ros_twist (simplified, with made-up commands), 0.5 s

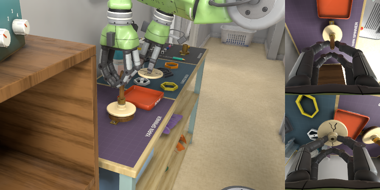R 518 -6 98, 24 9 -97, -36 93 0, 19, tips 19 -17 146, 18 18 146, -18 6 142, -18 -6 142. L 481 184 115, 0 0 -100, -99 -14 0, 8, tips 18 11 146, 18 -13 146, -18 -6 146, -18 4 146. Camera 83 694 386, 48 -76 -43, -83 -55 5

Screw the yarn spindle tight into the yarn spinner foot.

right_twist: {linear: {x: 0.000, y: 0.000, z: 0.000}, angular: {x: 0.00, y: 0.00, z: 0.00}}
right_gripper: {position: 0.004}
right_thumb: {thumb_x: 0.000, thumb_y: 0.000, thumb_z: 0.000}
right_index: {index_x: 0.000, index_y: 0.000, index_z: 0.000}
right_middle: {middle_x: 0.000, middle_y: 0.000, middle_z: 0.000}
right_ring: {ring_x: 0.000, ring_y: 0.000, ring_z: 0.000}
left_twist: {linear: {x: 0.025, y: -0.006, z: 0.000}, angular: {x: 0.00, y: 0.01, z: -1.48}}
left_gripper: {position: 0.000}
left_thumb: {thumb_x: 0.000, thumb_y: -0.032, thumb_z: -0.025}
left_index: {index_x: 0.000, index_y: 0.038, index_z: -0.042}
left_middle: {middle_x: 0.000, middle_y: 0.037, middle_z: -0.041}
left_ring: {ring_x: 0.000, ring_y: -0.037, ring_z: -0.042}
